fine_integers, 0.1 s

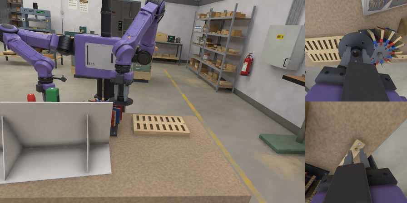R 341 -227 65, 0 0 -100, -59 -81 1, 23. L 445 188 193, 0 1 -100, -10 -100 -1, 33. Base. Camera 1296 350 515, -93 -2 -36, -6 99 10
34092,-22676,6509,29838,-9675,-30,2292,44548,18833,19278,-31309,1538,-69,3293,0,0,0

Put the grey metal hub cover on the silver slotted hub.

34084,-22681,6505,29854,-9678,-18,2292,41795,11102,19057,-31340,2421,-23,2268,-2,-1,-2
